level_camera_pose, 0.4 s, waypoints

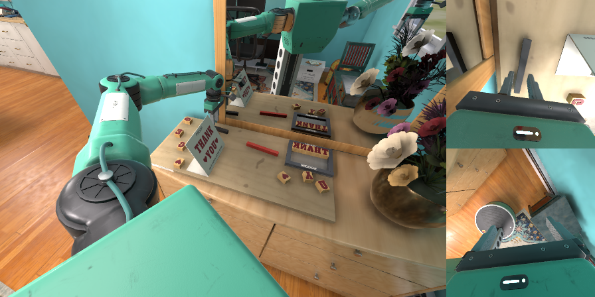R 526 267 -232, 0 100 0, 64 0 -76, 110. L -43 539 749, 0 100 0, -45 0 -89, 30. Base. Head 50 44. Camera 614, 0 70 71, 100 0 0
R632567192500600500564500424110 L489635437500600500455500411030 B500500500 E500500

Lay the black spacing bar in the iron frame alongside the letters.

R632567192500600500564500423110 L489644437500600500454500411030
